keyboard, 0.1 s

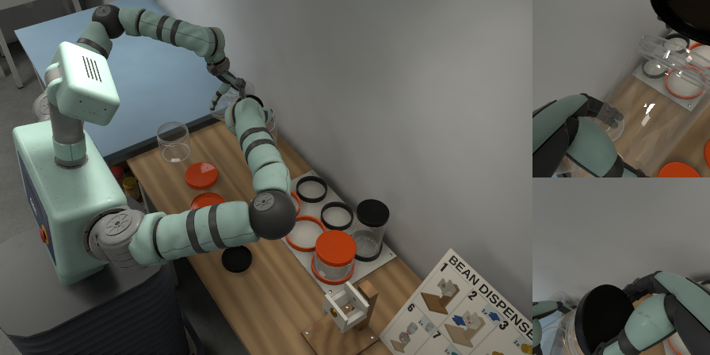R -45 857 1014, -47 51 72, 87 41 27, 78, tips 14 -7 104, 17 84 105, 3 83 106. L -113 934 1117, -27 89 -37, -87 -39 -29, 73, tips 12 4 104, 17 -83 106, 4 -80 106. Base. Camera 1173, 0 74 67, 100 0 0

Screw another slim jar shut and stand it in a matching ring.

R> a2 f3 w2 x15 L> x14
